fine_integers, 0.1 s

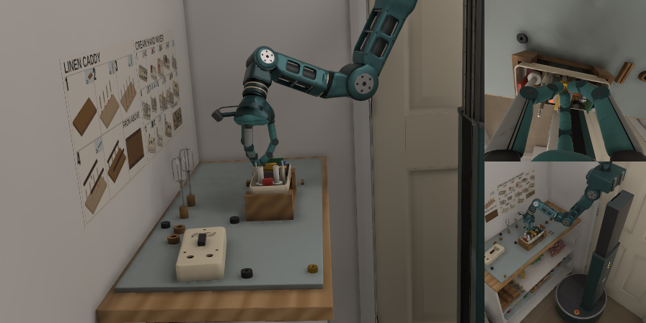R 485 204 133, 0 -1 -100, -31 -95 1, 8, tips 0 -12 152, 11 7 153, -10 6 152. Base. Camera 333 1718 527, 12 -96 -25, -99 -10 -8
48475,20390,13337,30968,-4938,-15,767,0,-1196,15221,1127,651,15272,-990,571,15181,0,0,0

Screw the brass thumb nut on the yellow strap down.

48514,20524,13032,28758,-12539,27,628,0,-1226,15275,912,571,15223,-1013,561,15229,20,0,0
